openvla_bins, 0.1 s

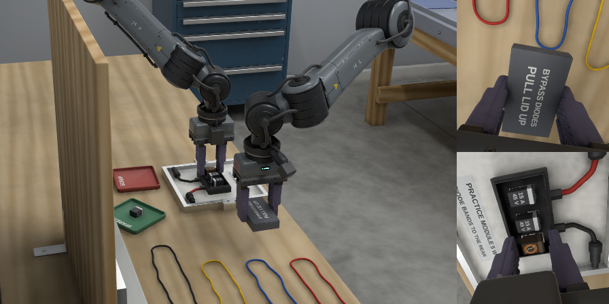R -42 35 1722, -4 90 43, -95 11 -31, 36. L 57 117 1439, -4 90 44, -95 11 -30, 53. Base. Camera 818, 4 -90 -43

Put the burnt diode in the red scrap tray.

128 128 128 128 128 128 0 128 128 128 128 128 128 117 128 128 128
